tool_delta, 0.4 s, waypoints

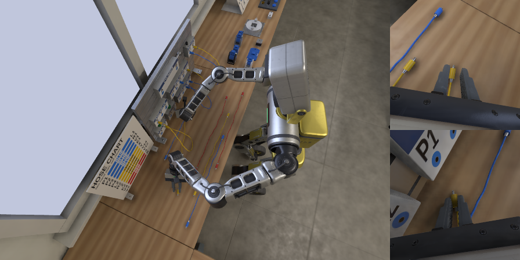R -143 1140 660, -15 77 63, 97 0 23, 12. L -165 1107 140, -5 76 -64, -100 0 8, 22. Base. Camera 1155, -5 91 41, 100 6 0

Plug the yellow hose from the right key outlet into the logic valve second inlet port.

R500501501500500500489 L494499506500499499500 B500500500
